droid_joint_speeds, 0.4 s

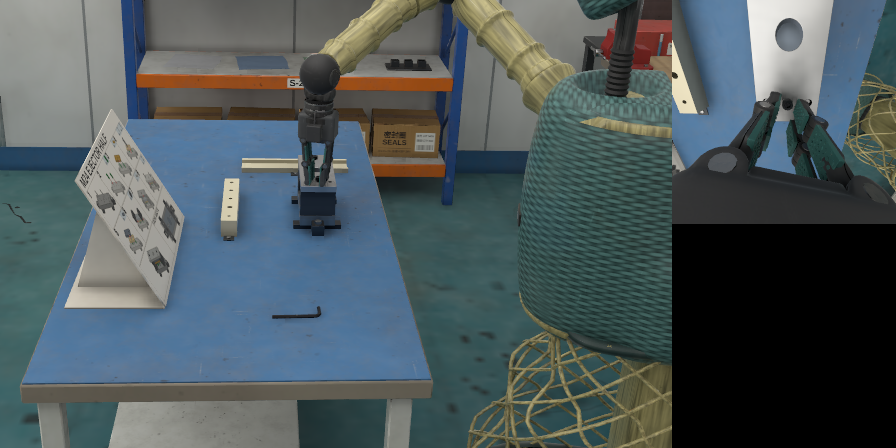R joints 130 41 53 117 -67 -70 -25, 643 -155 136, 0 0 -100, -100 5 0, 20. Torso joints 518. Base. Camera 320 1801 922, 13 -90 -42, -99 -16 3

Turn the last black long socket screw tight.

[-0.15, 0.13, 0.22, 0.07, -0.12, -0.17, -1.92, 0.82, 0.000, 0.000, 0.000, 0.000]
